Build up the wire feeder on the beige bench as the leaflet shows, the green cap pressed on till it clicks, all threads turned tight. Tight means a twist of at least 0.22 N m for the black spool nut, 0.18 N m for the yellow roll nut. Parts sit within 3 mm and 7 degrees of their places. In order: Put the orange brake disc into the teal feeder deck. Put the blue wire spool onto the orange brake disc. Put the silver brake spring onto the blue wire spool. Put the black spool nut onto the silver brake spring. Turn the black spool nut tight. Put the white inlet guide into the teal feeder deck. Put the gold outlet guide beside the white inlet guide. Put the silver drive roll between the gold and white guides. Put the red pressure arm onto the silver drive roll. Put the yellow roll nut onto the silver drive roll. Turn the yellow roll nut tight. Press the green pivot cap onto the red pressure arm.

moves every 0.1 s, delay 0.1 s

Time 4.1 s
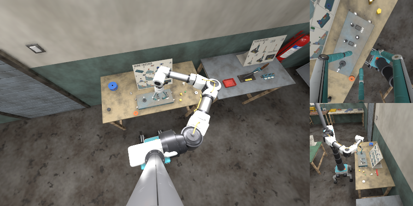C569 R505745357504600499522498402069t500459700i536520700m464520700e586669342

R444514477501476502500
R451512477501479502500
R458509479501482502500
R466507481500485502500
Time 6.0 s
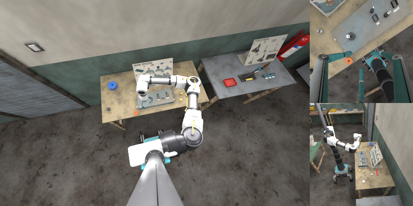C569 R477748345500600500559500420069t500459700i536520700m464520700e566673349

Re502511502
R499498499e502511503
Re501512503
Re501513503
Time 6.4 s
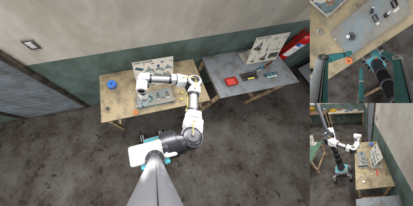C569 R478740344500600500560500420069t500459700i536520700m464520700e566669349

Re501514503
Re501515503
Re500515503
Re500514503
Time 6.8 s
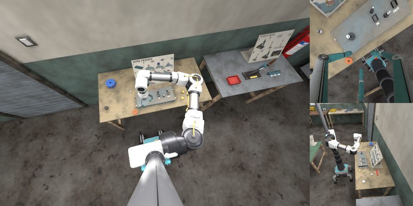C569 R478731343500600500559500420069t500459700i536520700m464520700e566665349

Re500513503
Re500512504
Re500514504
Re500514504
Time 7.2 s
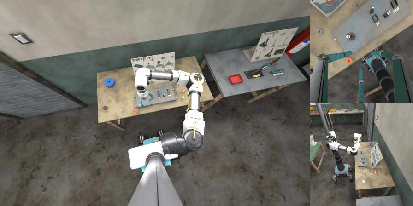C569 R478725341500600500560500420069t500459700i536520700m464520700e566662348

Re500514504
Re499513504
Re499513505
Re499514505
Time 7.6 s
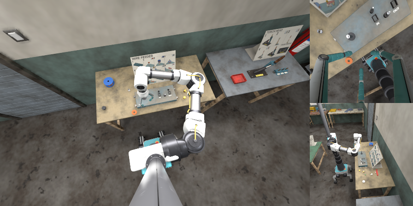C569 R479716337500600500559500420069t500459700i536520700m464520700e566658346

Re499514506
Re498515506
Re498516507
Re498516507
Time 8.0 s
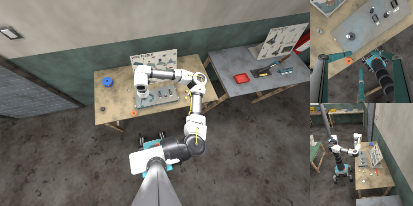C569 R481708332500600500559500420069t500459700i536520700m464520700e566654343

R499500499e498513506
Re499511505
hold
R499500498e500508503
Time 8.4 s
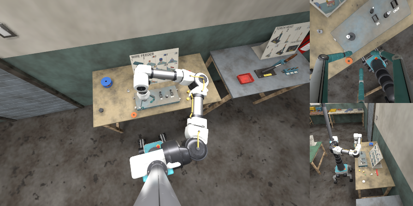C569 R482700326500600500559500420069t500459700i536520700m464520700e566651339

Re500507502
hold
hold
hold
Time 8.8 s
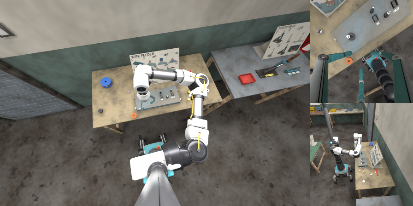C569 R482698324500600500559500420069t500459700i536520700m464520700e566650338

hold
hold
R492509496500499500500e499496501
R483519492500498500500e493487501
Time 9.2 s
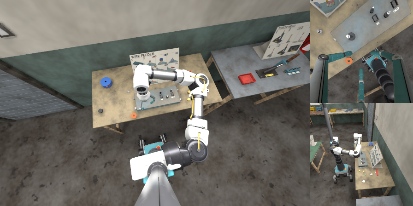C569 R482698324500600500560500420069t500459700i536520700m464520700e566650338

R472532487500496500500e484490503
R465541484500494500500e474502504
R461547482500492500500e465515504
R459550481500492500500
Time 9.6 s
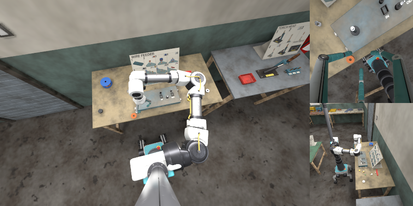C569 R472711319500600500565499424069t500459700i536520700m464520700e557648339

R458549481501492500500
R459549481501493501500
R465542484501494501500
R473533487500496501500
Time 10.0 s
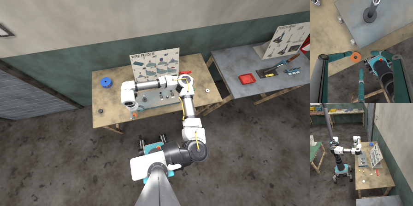C569 R459728313501600500571499430069t500459700i536520700m464520700e543657339

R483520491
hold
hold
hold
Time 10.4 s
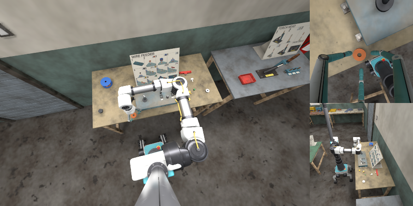C569 R455733312500600500572500431069t500459700i536520700m464520700e539660339

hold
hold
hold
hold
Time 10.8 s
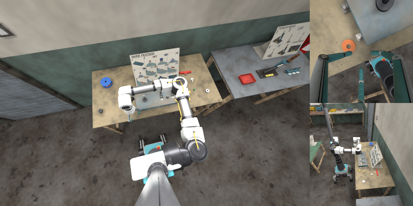C569 R455733312500600500572500431069t500459700i536520700m464520700e539660339

hold
hold
R499489499500494500500
R498480501500487500500
R491475509501475500500
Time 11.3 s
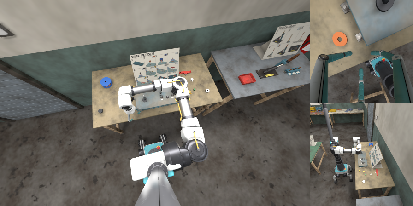C569 R454731312500600500574500433069t500459700i536520700m464520700e539658339

R482480520501466500500
R471495534500460500500
R465510543500459500500
R466519542500466500500
